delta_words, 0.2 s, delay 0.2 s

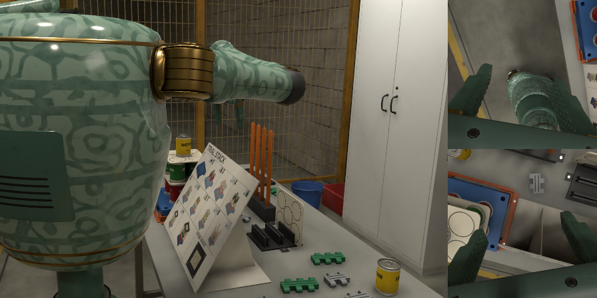R 20 232 1322, 11 98 14, 72 2 -69, 82. L -481 98 1341, 4 98 21, 99 -1 -16, 66. Base. Camera 563, 0 23 97, 100 -1 0

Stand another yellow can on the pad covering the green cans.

R right 75 down 23 near 68 tipnear 2 cw 7 tipleft 2 L right 0 tipaway 0 B500500500
